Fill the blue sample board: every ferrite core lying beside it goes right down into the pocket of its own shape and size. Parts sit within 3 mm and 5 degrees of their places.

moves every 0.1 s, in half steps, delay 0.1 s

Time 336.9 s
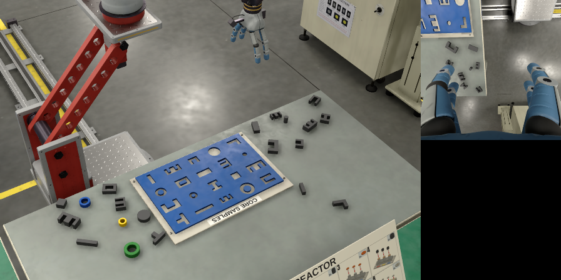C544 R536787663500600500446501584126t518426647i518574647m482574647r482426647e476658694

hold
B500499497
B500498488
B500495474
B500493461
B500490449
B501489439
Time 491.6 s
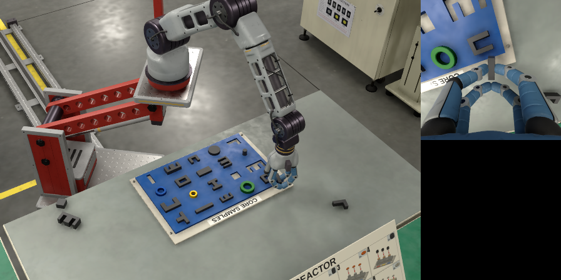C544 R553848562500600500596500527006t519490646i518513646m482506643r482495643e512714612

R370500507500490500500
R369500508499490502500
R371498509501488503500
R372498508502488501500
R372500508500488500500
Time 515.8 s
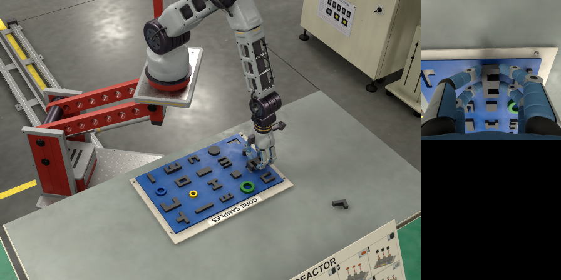C544 R545852590500600500554500416027t518479646i518521646m482521646r482479646e514707623

R500500500
R500502500
R500506500
R500508500
R500510500
R500510500
R500510500
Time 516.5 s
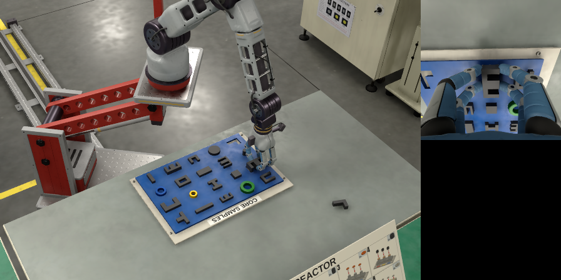C544 R545854590500600500554500416027t518479646i518521646m482521646r482479646e515708622

hold
hold
R500500500
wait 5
Rt500507498i500490497m500489497r500511497
R500498500t500499500i500499500m500499500r500501500
Ri500501500m500501500r500499500
hold
Rt500500499i500501500m500500499r500500499
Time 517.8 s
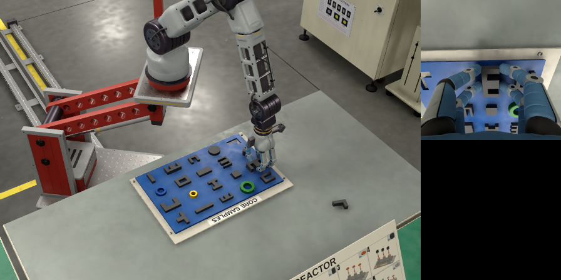C544 R545855590500600500554500416030t518477646i518522646m482522646r482477646e515708622

Rt500499500m500501500r500499500
Rt500496500i500503500m500503500r500497500
Rt500497500m500503500r500497500
Rt500498500i500503500m500503500r500497500
R500496500t500498500i500503500m500504500r500497500
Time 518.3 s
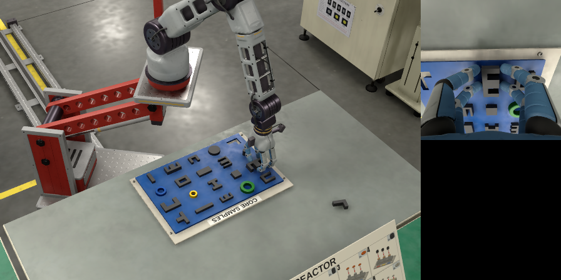C544 R545855590500600500554500416036t518474646i518525646m482525646r482474646e515708622

R500492500t500494500i500507500m500507500r500494500
R504482497500498500500t500491500i500509500m500509500r500491500
R511472492500494500500t500489500i500511500m500511500r500489500
R530470477500484500500t500489501i500511501m500511501r500489501
R557480460500470500500i500508500r500492500
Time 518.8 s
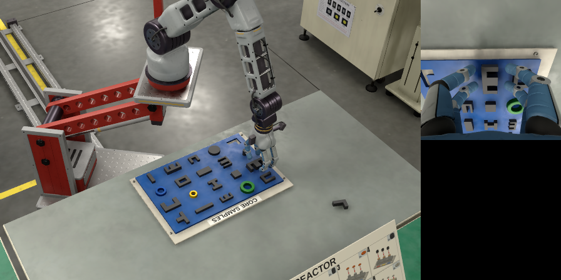C544 R546852589500600500556500417055t518464646i518535646m482535646r482465646e514706623

R582492443500458500500m500504500r500496500
R596498433500450500500
R601502427500448500500
R604502426500446500500
R603500428500446500500
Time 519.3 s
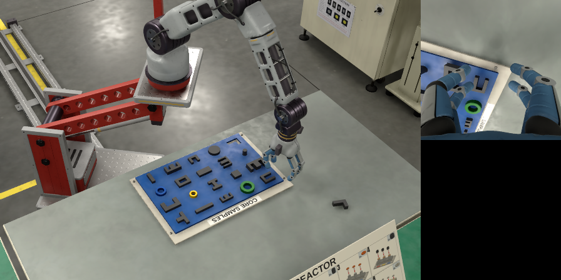C544 R568849574500600500584500445070t518457647i518543646m482543647r482458647e524719618

R603500428501446498500
R603502428499446497500
R604502426499446497500
R599502432498448499500
R587502437498454499500
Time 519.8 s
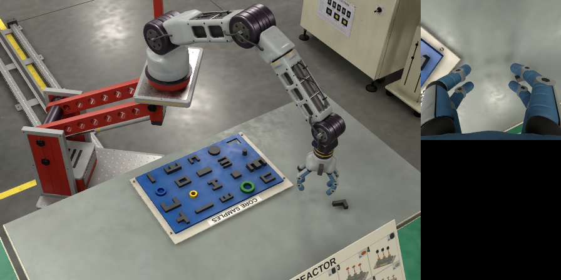C544 R594849555500600501599500490070t518457647i518543646m482543647r482458647e535742610

R576502445499460497500
R559504456499470497500
R542506472499480497500
R521504486498490499500
hold
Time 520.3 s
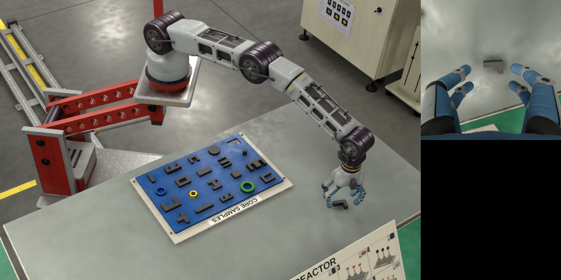C544 R608850545500600501599500517070t518457647i518543646m482543647r482458647e541764607

hold
R501500498
hold
hold
hold
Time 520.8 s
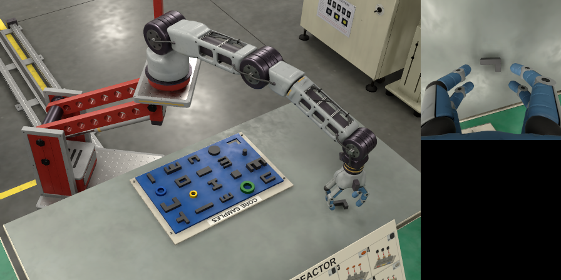C544 R609850544500600500598500518070t518457647i518543646m482543647r482458647e541767607

R500520500500498500500t500503500i500496500m500496500r500504500
R503536499500496500500t500507500i500493500m500493500r500507500
R503542499t500510500i500490500m500490500r500510500
R500528500t500511500i500489500m500489500r500511500
R500516500t500510500i500489500m500489500r500510500
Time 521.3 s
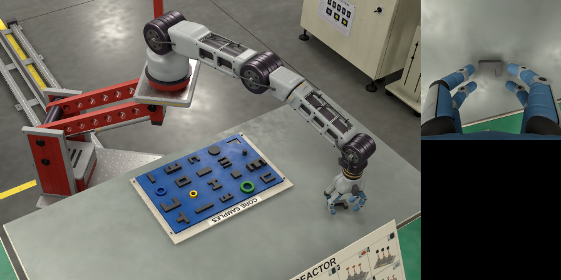C544 R609856544500600500598500520054t518465647i518535646m482535647r482465647e542771606

R500506500t500505499i500493499m500493499r500507499
Rt500501500i500499500m500499500r500501500
Ri500501500m500499500r500502500
Rt500507499i500492499m500493499r500507499
Rt500513496i500482495m500483495r500517495
